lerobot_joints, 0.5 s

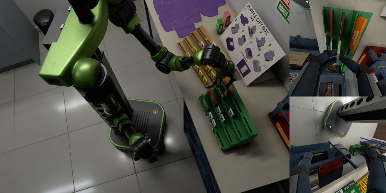R joints 42 -12 135 4 -110 -162, 279 -346 925, -17 46 -87, -52 71 48, 126, tips 0 -75 146, 12 74 147, -12 74 147. L joints -24 36 103 -19 -99 -133, 638 -20 1119, 14 -31 -94, 90 44 -1, 1, tips 0 10 144, 12 -8 146, -12 -8 147. Torso joints 634. Base. Camera 497 -622 2210, -22 41 -89, 97 19 -15
{"right_j1.pos": 41.9, "right_j2.pos": -12.2, "right_j3.pos": 134.8, "right_j4.pos": 3.7, "right_j5.pos": -109.8, "right_j6.pos": -161.9, "right_grip.pos": 100, "right_thumb_x.pos": 0.0, "right_thumb_y.pos": -74.9, "right_thumb_z.pos": 145.6, "right_index_x.pos": 11.5, "right_index_y.pos": 73.7, "right_index_z.pos": 146.7, "right_middle_x.pos": -11.5, "right_middle_y.pos": 73.7, "right_middle_z.pos": 146.7, "left_j1.pos": -23.6, "left_j2.pos": 36.0, "left_j3.pos": 103.5, "left_j4.pos": -18.6, "left_j5.pos": -98.9, "left_j6.pos": -132.6, "left_grip.pos": 1, "left_thumb_x.pos": 0.0, "left_thumb_y.pos": 10.0, "left_thumb_z.pos": 144.3, "left_index_x.pos": 11.5, "left_index_y.pos": -7.7, "left_index_z.pos": 146.3, "left_middle_x.pos": -11.5, "left_middle_y.pos": -7.9, "left_middle_z.pos": 146.6, "t1.pos": 633.8, "forward.pos": 0.0, "left.pos": 0.0, "turn_left.pos": 0.0}

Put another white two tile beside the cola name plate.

{"right_j1.pos": 42.0, "right_j2.pos": -12.3, "right_j3.pos": 134.8, "right_j4.pos": 3.7, "right_j5.pos": -109.8, "right_j6.pos": -161.9, "right_grip.pos": 100, "right_thumb_x.pos": 0.0, "right_thumb_y.pos": -74.8, "right_thumb_z.pos": 145.6, "right_index_x.pos": 11.5, "right_index_y.pos": 73.6, "right_index_z.pos": 146.7, "right_middle_x.pos": -11.5, "right_middle_y.pos": 73.6, "right_middle_z.pos": 146.7, "left_j1.pos": -26.6, "left_j2.pos": 36.3, "left_j3.pos": 91.0, "left_j4.pos": -18.9, "left_j5.pos": -87.7, "left_j6.pos": -126.7, "left_grip.pos": 0, "left_thumb_x.pos": 0.0, "left_thumb_y.pos": -2.1, "left_thumb_z.pos": 138.8, "left_index_x.pos": 11.5, "left_index_y.pos": 3.3, "left_index_z.pos": 142.3, "left_middle_x.pos": -11.5, "left_middle_y.pos": 2.2, "left_middle_z.pos": 142.4, "t1.pos": 633.8, "forward.pos": 0.1, "left.pos": 0.0, "turn_left.pos": 0.0}
